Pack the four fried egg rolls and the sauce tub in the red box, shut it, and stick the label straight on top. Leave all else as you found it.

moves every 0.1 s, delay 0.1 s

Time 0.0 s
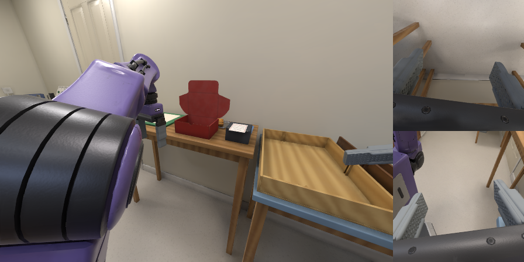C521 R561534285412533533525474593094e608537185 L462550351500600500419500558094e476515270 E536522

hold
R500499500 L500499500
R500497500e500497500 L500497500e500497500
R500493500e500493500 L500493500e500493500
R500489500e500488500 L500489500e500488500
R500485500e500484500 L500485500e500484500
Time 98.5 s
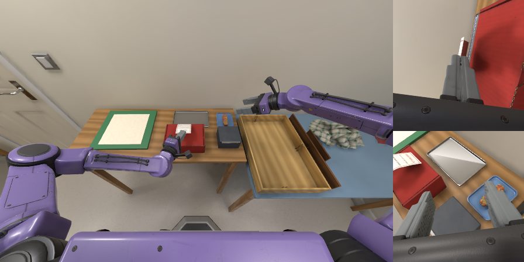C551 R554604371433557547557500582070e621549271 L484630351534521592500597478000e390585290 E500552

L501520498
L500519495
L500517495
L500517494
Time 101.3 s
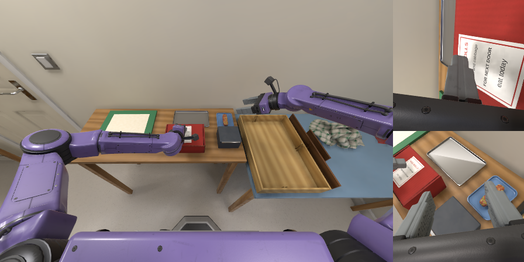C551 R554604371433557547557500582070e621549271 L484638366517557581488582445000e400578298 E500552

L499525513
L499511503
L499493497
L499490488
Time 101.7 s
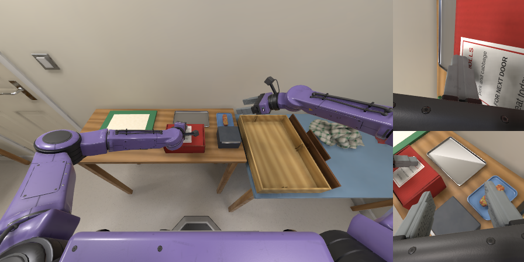C551 R554604371433557547557500582070e621549271 L484644373517557580488582444000e403581299 E500552

L500494480
L500509481
L500518488
L500507496
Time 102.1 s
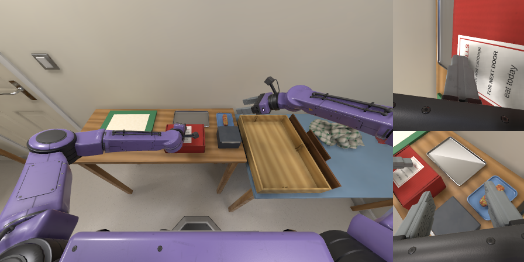C551 R554604371432557547557500582070e621549271 L484643367517558580488582444000e401580299 E500552

L500492498e496498498
L500490489
L500493481
L500508481
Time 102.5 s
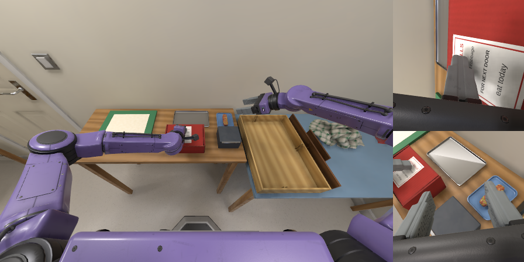C551 R554605371432557547557500582070e621549270 L484642366517558580488582444000e400579298 E500552

L500517488
L500508496
L500492498
L500490489
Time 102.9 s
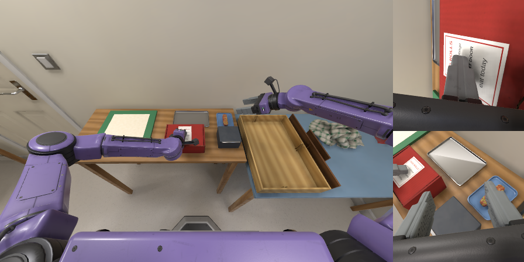C551 R554604371433557547557500582070e621549271 L484644362517557581488582445000e400580298 E500552

L500493481
L500508481
L500517489
L500508497
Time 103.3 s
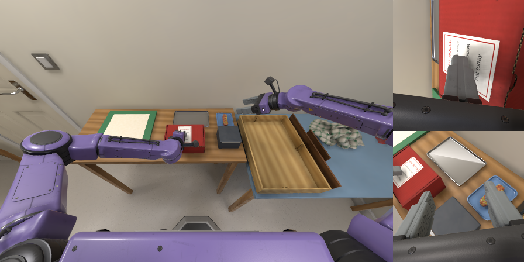C551 R554604371432557547557500582070e621549271 L484642356517557580488582444000e398579297 E500552

L500492498e497499498
L500490489
L500493481
L500507481
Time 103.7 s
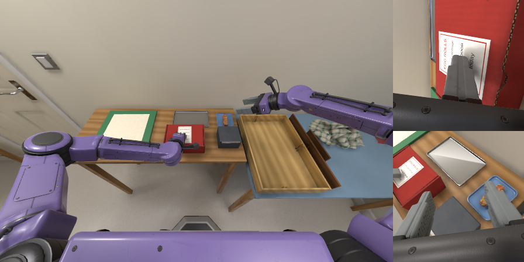C551 R554605371432557547557500582070e620549270 L484642354517558580488582444000e398579296 E500552

L500517488
L500508497
L500492500
L500490500
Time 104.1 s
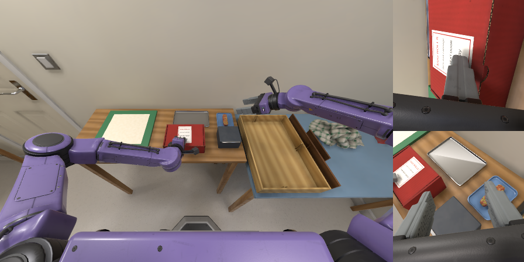C551 R554604371433557547557500582070e621549271 L484644350517557581488582444000e398580297 E500552

hold
hold
hold
hold
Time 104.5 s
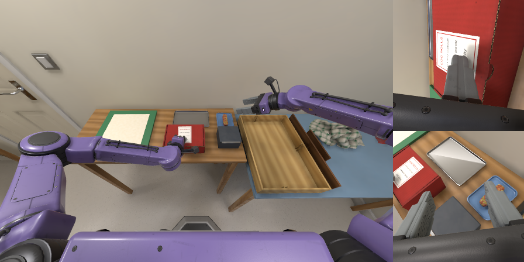C551 R554604371432557547557500582070e621549271 L484642350517558580488582444000e397579296 E500552

L496484501
L489470502500501500511
L476460505500502500500
L464463508500503500513e462484468
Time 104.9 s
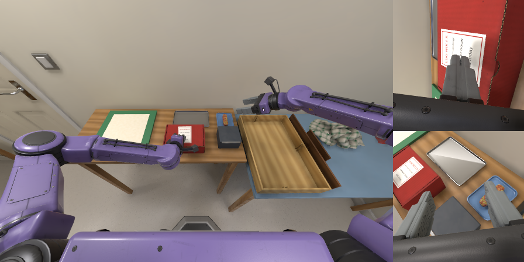C551 R554605371432557547557500582070e620549270 L483637350517558580488582444011e395576295 E500552

L454468512500504500500
L449472514500506500513
L447473516500506500500
L447474516500506499513
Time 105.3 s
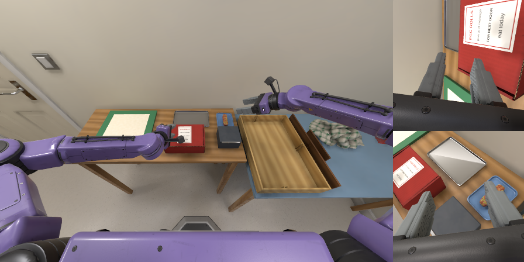C551 R554604371432557547557500582070e621549271 L469625354521558579485582444037e382571282 E500552

L447474516501506499500
L449475515501506500500
L464482510501504500500
L481490506
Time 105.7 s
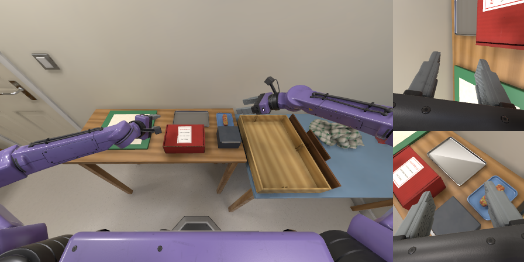C551 R554604371432557547557500582070e621549271 L450616359527557578481582446050e371569265 E500552

hold
L500500501
hold
hold
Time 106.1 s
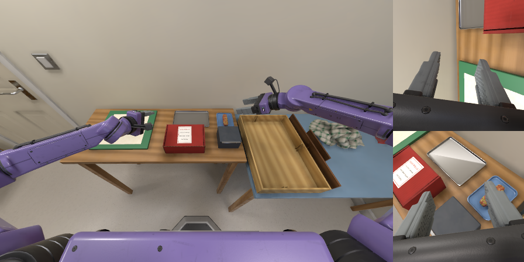C551 R554604371432557547557500582070e621549271 L446614361528557577480582447050e370568261 E500552

hold
hold
L500501500
L500501500
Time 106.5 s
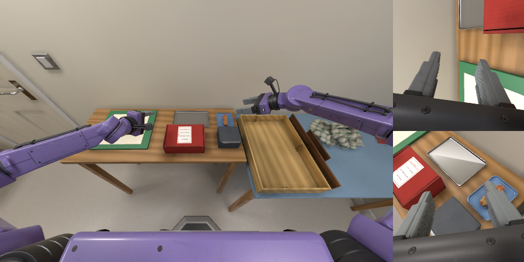C551 R554604371433557547557500582070e621549271 L446614361528557577480582447050e370568262 E500552

hold
hold
hold
hold
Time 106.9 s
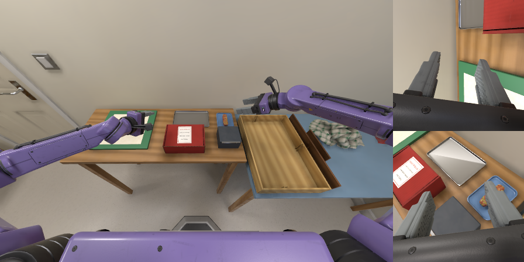C551 R554604371432557547557500582070e621549271 L446614361528557577480582447050e370569262 E500552

hold
hold
hold
hold
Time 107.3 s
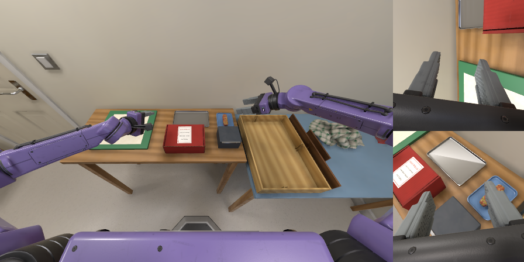C551 R554604371432557547557500582070e621549271 L446614361528557577480582447050e370569262 E500552

hold
hold
hold
hold
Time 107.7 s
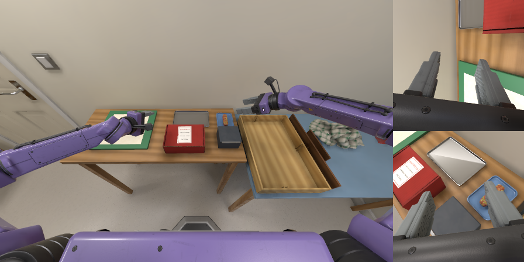C551 R554604371432557547557500582070e621549271 L446614361528557577480582447050e370569262 E500552

done
